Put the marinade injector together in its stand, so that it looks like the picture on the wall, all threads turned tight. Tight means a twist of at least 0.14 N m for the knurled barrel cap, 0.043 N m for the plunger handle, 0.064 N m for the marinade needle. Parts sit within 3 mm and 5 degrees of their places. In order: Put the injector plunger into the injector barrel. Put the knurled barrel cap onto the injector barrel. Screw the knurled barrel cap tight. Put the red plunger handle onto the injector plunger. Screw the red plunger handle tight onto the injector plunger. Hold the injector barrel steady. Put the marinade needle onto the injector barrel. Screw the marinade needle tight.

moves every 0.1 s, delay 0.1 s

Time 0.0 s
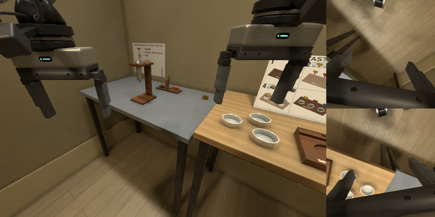C529 R544528309500600500400500500110e600486266 L456535308500600500400500500110e397493268

hold
R500498500 L500498500
R500493500e500493500 L500492500e500493500
R500485500e500484500 L500485500e500484500
R500479500e500479500 L500479500e500479500
R500474500e499478500 L500475500e501478500
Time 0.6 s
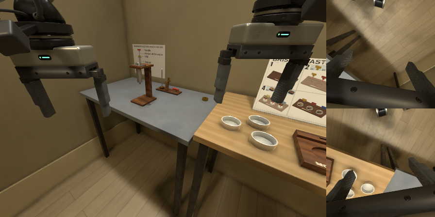C529 R544527309500600500400500500110e600487266 L456535308500600500400500500110e397494268

R500475500e499478500 L500475500e501478500
R500477500e499478500 L500477500e501478500
R500479500e500479500 L500479500e500479500
R500480500e500480500 L500480500e500480500
R500481500e500481500 L500481500e500481500
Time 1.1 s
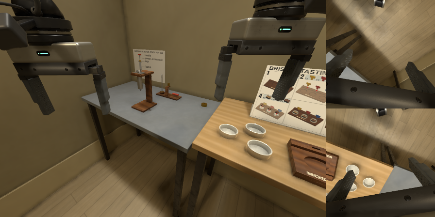C529 R544526309500600500400500499110e599486266 L456533308500600500400500500110e398492268

R500482500e500481500 L500482500e500481500
R500482500e501481500 L500482500e500481500
R500481500e500480500 L500481500e500480500
R500481500e501480500 L500481500e499480500
R500485500e502481501 L500486500e498481501
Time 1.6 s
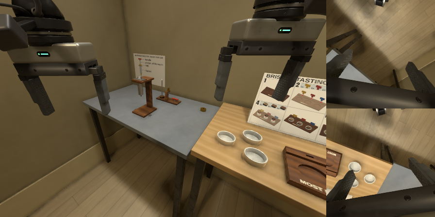C529 R544526309500600500400500500110e599486266 L456534308500600500400500500110e398492268

R500493500e502488500 L500493500e499489501
hold
hold
hold
hold
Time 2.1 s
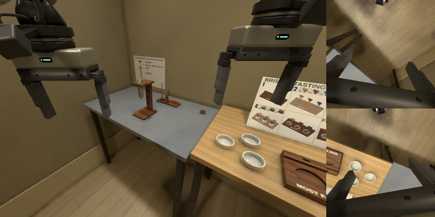C529 R544528309500600500400500500110e600486266 L456536308500600500400500500110e397493268

hold
B500500503
B500500511
B500500522
L499500500 B500500533
B500500543
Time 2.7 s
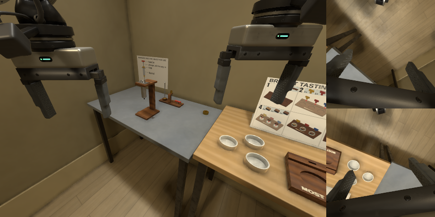C529 R544528309500600500400500499110e600486266 L456535308500600500400500500110e397493268

R499500500 B500500551
L499500499 B500500559
B500500566
B500500571
B500500575
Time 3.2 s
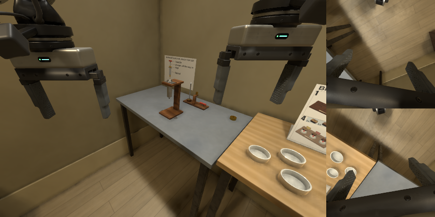C529 R544528309500600500400500499110e599486266 L455535308500600500400500500110e397493268

B500500578
R499500501 B500500580
B500500580
B500500579
B500500576
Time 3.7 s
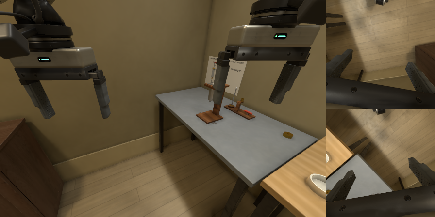C529 R543528310500600500400500499110e599486266 L456535308500600500400500500110e397493268

B500500572
B500500566
R501500499 B500500560
B500500552
B500500543
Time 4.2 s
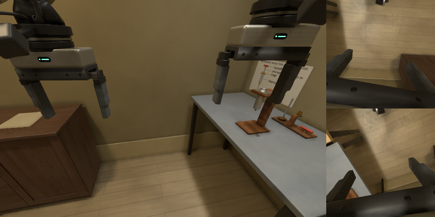C529 R543528309500600500400500500110e599486268 L456535308500600500400500500110e396493266

B500500533
L501500501 B500500523
R501500500 B500500513
B501500503
B506500495
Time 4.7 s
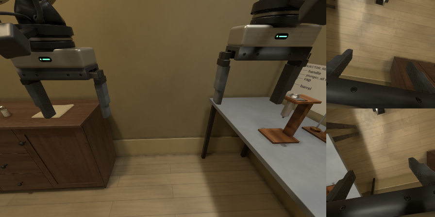C529 R544528309500600500400500500110e600486266 L456535308500600500400500500110e397493268

R501500500 B512500489
B520500483
B527499477
L501500501 B534499471
B539499466
